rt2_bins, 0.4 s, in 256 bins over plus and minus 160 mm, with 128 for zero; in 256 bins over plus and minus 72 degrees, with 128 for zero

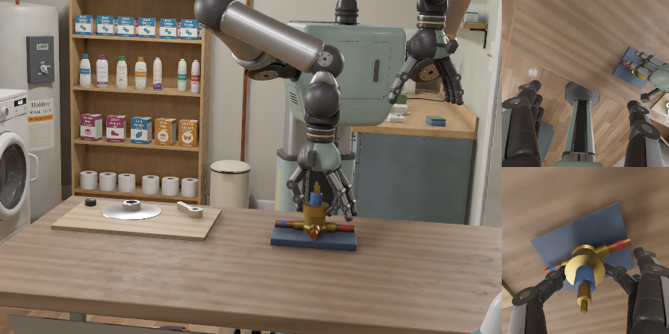R 532 -245 954, -1 0 -100, 64 77 -1, 48, tips 0 -34 144, 23 79 145, 0 32 146, -23 81 144. L 518 -1 1192, 0 0 -100, 0 -100 0, 126, tips 0 76 145, 23 -74 147, 0 -74 147, -23 -74 147. Base. Camera 1984 -812 1393, -94 27 -22, 27 96 4

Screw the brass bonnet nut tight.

0 128 128 128 128 128 45 182 128 102 137 128 129 128 128 164 145 128 128 128 128 128 128 128 128 128 0 128 128 128 128 128 128 128 128 128 128 128 128 128 128 128
